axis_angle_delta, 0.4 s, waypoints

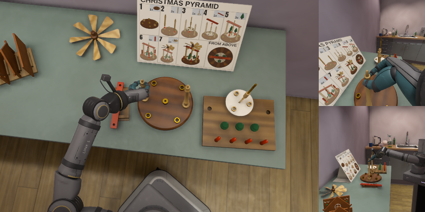R 404 -340 220, 36 -61 -71, -85 -52 2, 5, tips 15 26 104, 14 49 106, 6 38 53. Base. Camera 124 -114 1192, 18 -20 -96, -76 -65 -1

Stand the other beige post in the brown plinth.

position: 0.0 0.0 -0.6; rotation: 0.85 0.51 -0.15 0.3; gripper: 0.0; thumb: -0.1 1.0 -0.3; index: 0.1 -1.2 -0.5; middle: 0.0 0.0 0.0
